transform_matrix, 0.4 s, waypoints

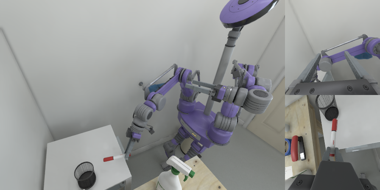R 641 115 100, 44 19 -88, -26 -91 -33, 15. L 326 118 450, 40 -91 -11, -91 -38 -16, 80. Camera 789 479 733, -41 -72 -56, -89 45 7
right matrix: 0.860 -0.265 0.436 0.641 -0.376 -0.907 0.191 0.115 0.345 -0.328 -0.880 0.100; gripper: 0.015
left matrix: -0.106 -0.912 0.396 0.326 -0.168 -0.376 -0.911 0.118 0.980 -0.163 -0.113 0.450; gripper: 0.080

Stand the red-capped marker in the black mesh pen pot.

right matrix: 0.732 -0.506 0.456 0.645 -0.672 -0.644 0.366 0.126 0.108 -0.574 -0.812 0.141; gripper: 0.000
